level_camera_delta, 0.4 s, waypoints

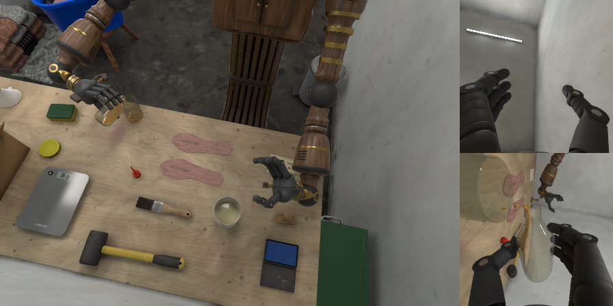R -364 785 520, 85 14 -51, 24 -96 13, 48, tips 0 -34 144, 23 26 146, 0 31 146, -23 31 146. L 117 698 240, -76 -64 0, -17 19 -97, 88, tips 0 54 145, 23 -52 146, 0 -51 147, -23 -52 147. Camera 936, 4 91 42, 100 -4 0

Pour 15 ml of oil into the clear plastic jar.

R500500500500500500485t500519495i500490497m500489498r500487497 L499500501500500500501t500499500i500500500m500500500r500500500
